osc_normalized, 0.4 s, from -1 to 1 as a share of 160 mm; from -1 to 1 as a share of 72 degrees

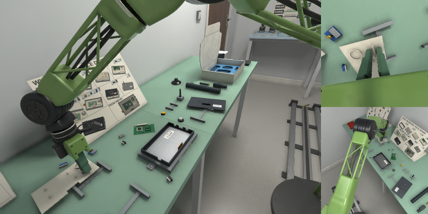R 1044 97 818, -13 10 -99, -80 58 17, 14. Base. Camera 762 425 1246, 7 -85 -52, -100 -4 -8

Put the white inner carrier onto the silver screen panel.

[-0.001, -0.002, -0.021, 0.000, 0.000, 0.000, 1.00, 0.000, 0.000, 0.000]
